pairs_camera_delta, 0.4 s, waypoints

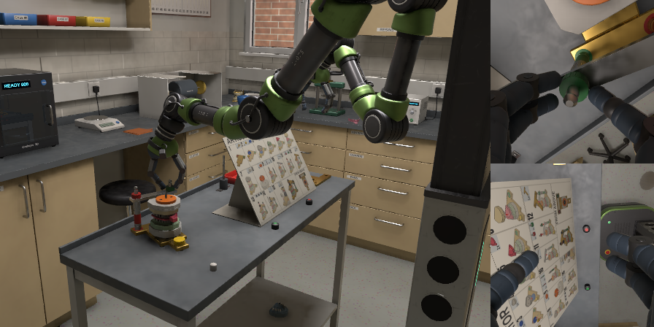R 247 -200 1561, -2 96 29, 85 17 -49, 61, tips 0 -40 146, 12 39 147, -12 38 147. L -229 61 1340, 13 94 30, -99 14 -2, 25, tips 0 24 146, 12 -18 146, -12 -19 146. Base. Camera 590, 2 -96 -29

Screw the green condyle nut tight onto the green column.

R: position x=+0 y=+0 z=+0 rotation rx=+0.1 ry=+0.0 rz=+0.0 grip=+1 thumb thumb_x=+0 thumb_y=+0 thumb_z=+0 index index_x=+0 index_y=+0 index_z=+0 middle middle_x=+0 middle_y=+0 middle_z=+0 | L: position x=+0 y=+0 z=-3 rotation rx=+0.6 ry=-59.3 rz=-17.8 grip=-2 thumb thumb_x=+0 thumb_y=-3 thumb_z=-1 index index_x=+0 index_y=-2 index_z=+0 middle middle_x=+0 middle_y=+0 middle_z=+0 | base forward=+0 left=+0 turn_left=+0.0
